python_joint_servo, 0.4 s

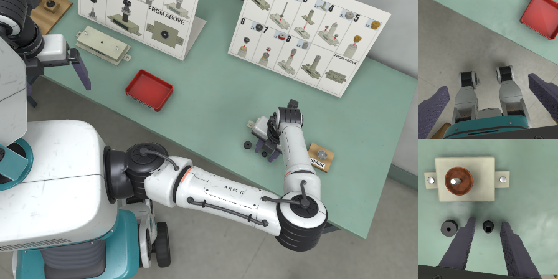R joints 65 125 -95 114 -87 61 -148, 157 -582 15, 0 0 -100, -70 -72 0, 40. L joints 118 7 -81 100 -60 96 -83, 302 -39 285, 0 0 -100, 0 -100 0, 128. Torso joints 328. Base. Camera -147 -298 1044, 34 -10 -94, -14 -99 6
right.servo_j([1.136, 2.174, -1.657, 1.988, -1.518, 1.068, -2.583])
right.gripper.move(0.040)
left.servo_j([2.057, 0.119, -1.409, 1.747, -1.053, 1.684, -1.444])
left.gripper.move(0.128)
torso.move(0.328)
base.move(0.000, 0.000, 0.000)

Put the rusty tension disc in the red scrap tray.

right.servo_j([1.130, 2.198, -1.609, 2.001, -1.494, 1.107, -2.532])
